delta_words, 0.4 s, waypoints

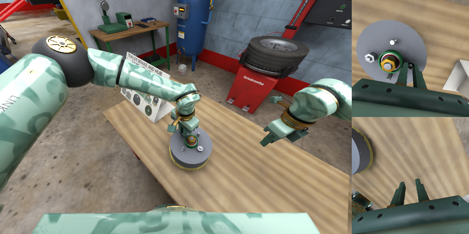R 345 395 213, 0 100 0, 93 0 36, 27. L 33 454 291, 0 100 1, -68 0 73, 14. Base. Head 0 50. Camera 584, 0 77 64, 100 0 0

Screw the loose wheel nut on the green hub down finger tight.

R away 1 tipaway 0 L up 10 ccw 24 open 20 B500500500
